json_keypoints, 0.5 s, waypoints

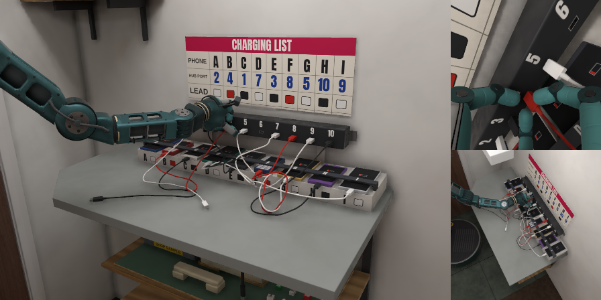R 771 62 140, 75 38 -54, -49 -23 -84, 21, tips 0 -17 135, 17 10 136, -17 10 136. Base. Camera 145 -1018 491, 46 82 -33, 87 -50 -3
{"arm": {"points": [680.9, 16.4, 204.2, 781.0, 67.0, 156.9, 761.1, 57.6, 122.4], "thumb": [0.0, -17.5, 135.2], "index": [16.9, 9.8, 136.1], "middle": [-16.7, 9.6, 135.9]}, "base": [0.0, 0.0, 0.000]}

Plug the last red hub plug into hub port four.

{"arm": {"points": [671.8, 11.4, 203.9, 772.7, 62.5, 157.8, 750.5, 52.0, 119.7], "thumb": [0.0, -21.6, 136.9], "index": [17.5, 9.8, 136.0], "middle": [-17.2, 9.3, 135.8]}, "base": [-0.1, 0.0, 0.000]}
